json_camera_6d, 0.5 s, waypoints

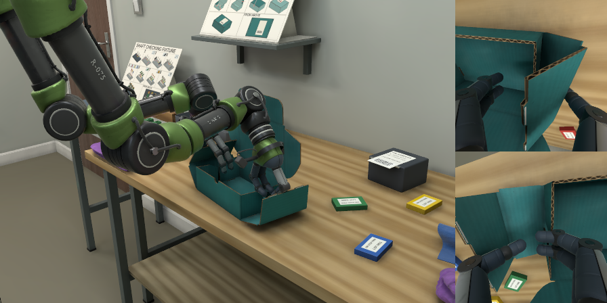R 109 112 1172, 12 93 34, -53 -23 82, 13, tips 0 -16 129, 12 14 130, -12 14 131. L -28 35 1367, 34 89 30, -47 -12 87, 91, tips 0 55 146, 12 -53 147, -12 -53 147. Base. Camera 575, -4 -94 -35
{"right": {"position": [0.109, 0.112, 1.172], "rotation": [-0.843, 0.273, -0.464, -0.525, -0.229, 0.820], "gripper": 0.013, "thumb": [0.000, -0.016, 0.129], "index": [0.012, 0.014, 0.130], "middle": [-0.012, 0.014, 0.131]}, "left": {"position": [-0.028, 0.035, 1.367], "rotation": [-0.814, 0.438, -0.382, -0.472, -0.116, 0.874], "gripper": 0.091, "thumb": [0.000, 0.055, 0.146], "index": [0.012, -0.053, 0.147], "middle": [-0.012, -0.053, 0.147]}, "base": [0.000, 0.000, 0.000]}

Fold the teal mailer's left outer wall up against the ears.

{"right": {"position": [0.109, 0.123, 1.175], "rotation": [-0.842, 0.264, -0.470, -0.525, -0.208, 0.825], "gripper": 0.018, "thumb": [0.000, -0.015, 0.130], "index": [0.012, 0.017, 0.132], "middle": [-0.012, 0.023, 0.136]}, "left": {"position": [-0.025, 0.017, 1.347], "rotation": [-0.818, 0.426, -0.386, -0.336, 0.192, 0.922], "gripper": 0.097, "thumb": [0.000, 0.058, 0.145], "index": [0.012, -0.056, 0.146], "middle": [-0.012, -0.056, 0.146]}, "base": [0.000, 0.000, 0.000]}
